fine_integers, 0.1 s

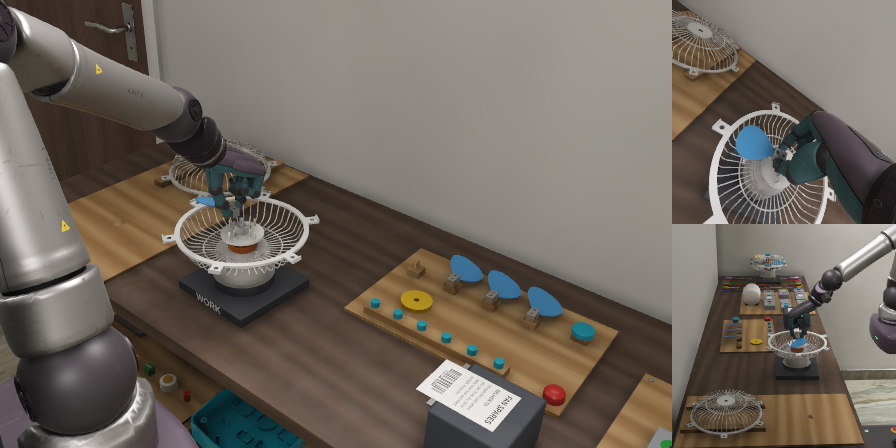R 491 234 154, 1 4 -100, 100 -4 1, 2, tips 15 34 124, 16 58 125, 7 45 63, -10 43 56, -22 42 51. Base. Camera -205 -542 751, 67 53 -52, 64 -77 3
49123,23390,15412,-22533,-21640,-564,232,1515,3427,12404,1577,5804,12548,669,4513,6313,-1005,4328,5565,-2199,4200,5086,0,0,0

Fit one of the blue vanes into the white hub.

49043,23423,14659,-22381,-21737,-605,25,1622,4737,11971,1765,4555,12096,666,4510,6296,-1016,4354,5540,-2143,4157,5091,6,20,2
